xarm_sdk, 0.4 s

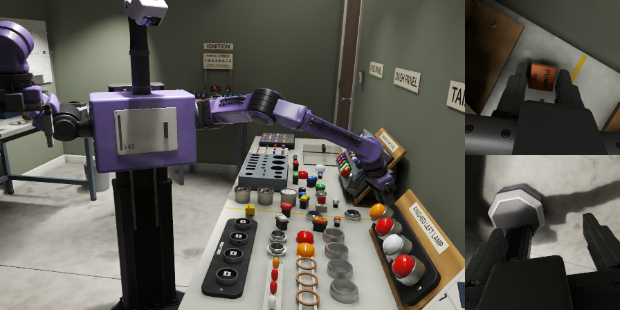R 431 -310 304, 0 0 -100, 0 -100 0, 94. L 504 684 32, 8 41 -91, 98 -20 0, 37. Base. Camera 1339 -160 520, -89 34 -29, 35 94 1
right.set_servo_cartesian([430.9, -309.8, 303.8, 180.0, 0.0, 0.0])
right.set_gripper_position(850)
left.set_servo_cartesian([504.4, 684.2, 32.5, -179.8, -25.0, 78.4])
left.set_gripper_position(333)
base.move(0.0, 0.0, 0.0)

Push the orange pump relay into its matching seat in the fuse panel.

right.set_servo_cartesian([431.0, -309.7, 303.8, 179.9, 0.0, 0.0])
left.set_servo_cartesian([504.3, 684.2, 32.3, -179.8, -25.0, 78.4])
left.set_gripper_position(0)
